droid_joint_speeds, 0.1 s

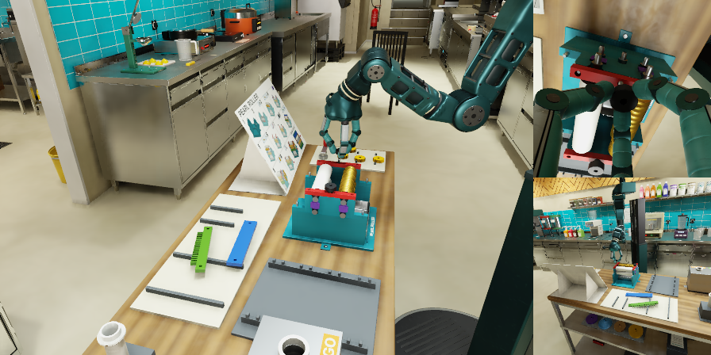R joints -68 14 110 -21 -89 -153, 271 367 183, 0 0 -100, -82 -57 0, 21, tips 0 -18 152, 17 10 152, -16 9 152. Torso joints 824. Base. Camera -515 922 603, 81 -35 -47, -41 -91 -3

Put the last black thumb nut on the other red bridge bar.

[0.04, -0.01, 0.01, 0.08, 0.04, 0.02, 0.96, 0.000, 0.000, 0.000, 0.000, 0.000, 0.000, 0.000, 0.000, 0.000, 0.000, 0.000, 0.000, 0.00]
